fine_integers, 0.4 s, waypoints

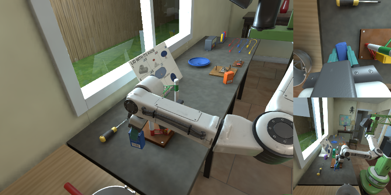R 741 406 138, 32 11 -94, 31 -95 0, 31. Base. Camera 342 707 622, 61 -58 -54, -73 -67 -10
74082,40582,13797,-29999,-4818,-5293,3149,0,0,0

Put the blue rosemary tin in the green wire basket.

76611,35503,23874,-31117,3042,-5496,24,-3,11,0
